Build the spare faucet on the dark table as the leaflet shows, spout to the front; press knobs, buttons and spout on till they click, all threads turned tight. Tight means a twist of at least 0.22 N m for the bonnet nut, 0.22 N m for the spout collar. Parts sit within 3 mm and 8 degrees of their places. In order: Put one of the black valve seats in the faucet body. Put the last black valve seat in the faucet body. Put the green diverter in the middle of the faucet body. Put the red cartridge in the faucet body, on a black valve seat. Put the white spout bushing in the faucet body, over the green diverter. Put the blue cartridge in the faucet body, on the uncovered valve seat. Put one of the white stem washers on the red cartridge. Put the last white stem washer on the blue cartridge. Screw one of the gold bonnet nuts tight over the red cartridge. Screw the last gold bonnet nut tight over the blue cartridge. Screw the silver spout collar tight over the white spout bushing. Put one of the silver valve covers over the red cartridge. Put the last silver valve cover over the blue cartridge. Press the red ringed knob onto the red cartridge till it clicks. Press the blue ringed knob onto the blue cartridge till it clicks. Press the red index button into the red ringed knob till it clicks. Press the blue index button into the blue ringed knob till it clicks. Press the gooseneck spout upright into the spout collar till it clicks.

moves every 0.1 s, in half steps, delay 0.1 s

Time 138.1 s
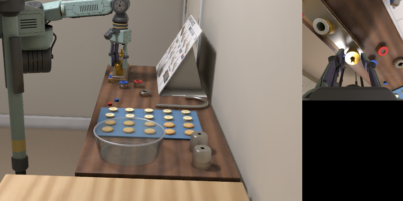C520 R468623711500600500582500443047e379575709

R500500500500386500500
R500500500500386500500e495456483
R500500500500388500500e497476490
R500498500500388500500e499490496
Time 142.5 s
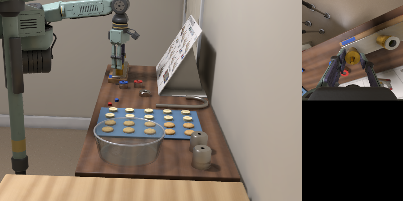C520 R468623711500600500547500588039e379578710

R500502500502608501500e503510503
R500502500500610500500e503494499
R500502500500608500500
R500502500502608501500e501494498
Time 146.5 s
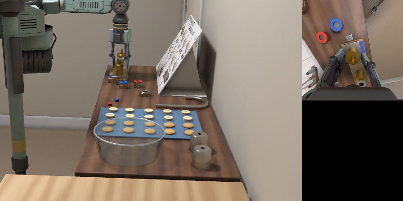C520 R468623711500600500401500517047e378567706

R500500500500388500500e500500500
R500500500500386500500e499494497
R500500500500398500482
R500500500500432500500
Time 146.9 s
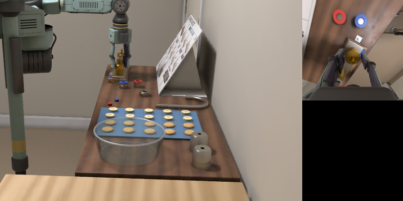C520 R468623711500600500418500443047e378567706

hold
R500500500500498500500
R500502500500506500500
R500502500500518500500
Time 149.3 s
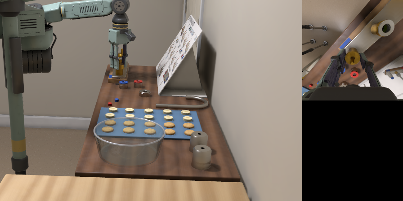C520 R468623711500600500578500563039e379577710

R500502500500610500500e498498499
R500502500500610500500e501492498
R500502500500612500500
R500502500500612500500e500500500
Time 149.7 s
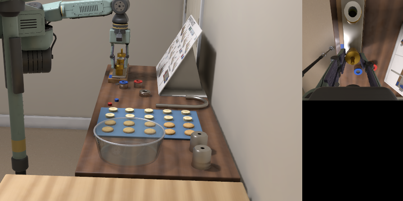C520 R468623711500600500600500492039e379577710

R500502500500612500500e501494498
R500502500500610500500
R500502500500602500500
R500502500500566500500
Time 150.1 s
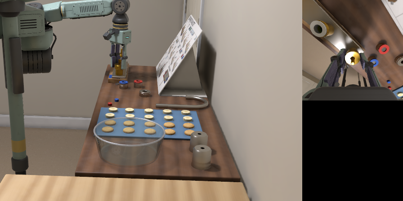C520 R468623711500600500571500430039e379578710

R500502500500526500500
hold
hold
R500502500500500500510
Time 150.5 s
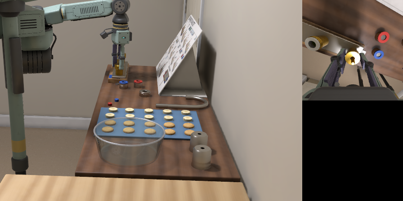C520 R468623711500600500540500408039e379581711

R500502500500498500508
R500502500500492500500
R500500500500480500500
R500498500500446500500
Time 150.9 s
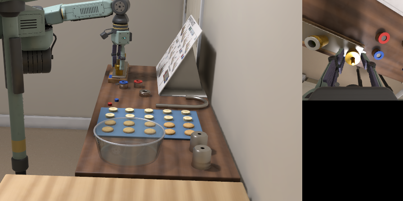C520 R468624711500600500543500410047e379581711

R500498500500410500500
R500500500500392500500
R500500500502390501500
R500500500500388500500
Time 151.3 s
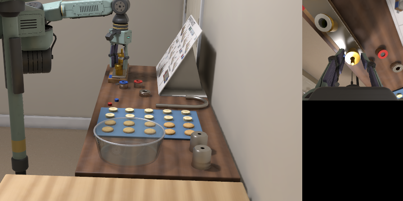C520 R468623711500600500582500443047e379577710

R500498500501388498500e495460485
R500500500501388498500
R500500500500390500500
R500500500500388500500e501494498
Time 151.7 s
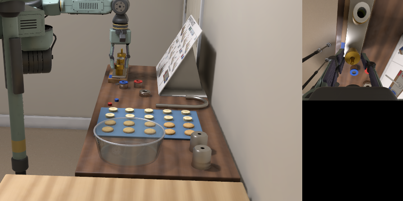C520 R468624711500600500596500529047e378569707

R500500500500390500500
R500500500501388498500e499510504
R500500500500388500500e497502501
R500500500500390500500e499508504
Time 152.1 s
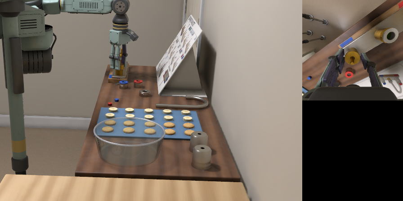C520 R468623711500600500547500589047e378567706

R500500500500390500500e500500500
R500500500500386500500
R500500500500390500500e498498499
R500498500500390500500e498500499
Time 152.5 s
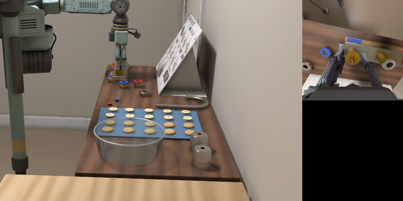C520 R468624711500600500470500595047e378567706

R500500500500388500500e499510504
R500500500500388500500e500500500
R500500500500386500500e498496499
R500500500500388500500e500502500
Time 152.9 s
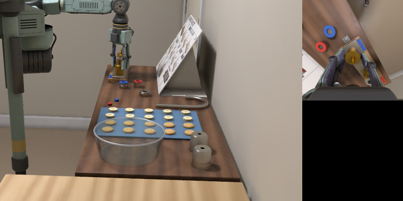C520 R468623711500600500411500546047e378567707

R500500500500388500500
R500502500500390500500e499506502
R500500500500390500500e499502502
R500500500500390500500e501508504
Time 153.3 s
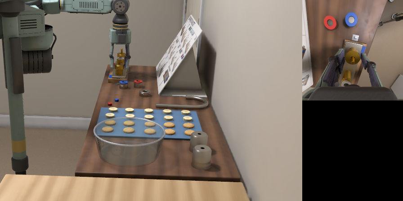C520 R468623711500600500405500469047e378567706

R500500500500394500482e499504502
R500500500500434500500
hold
hold
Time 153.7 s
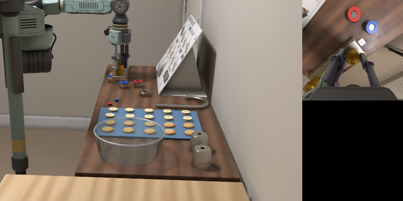C520 R468624711500600500438500421040e378568707

R500500500500504500500
R500500500500518500500
R500502500500536500500
R500502500500568500500
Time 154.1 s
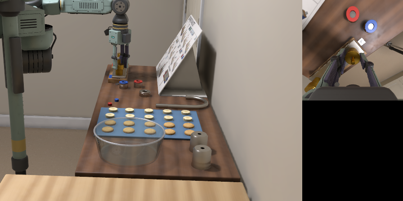C520 R468624711500600500432500427039e378568707

R500502500500592500500
R500502500500606500500e506538513
R500502500500608500500
R500502500500612500500
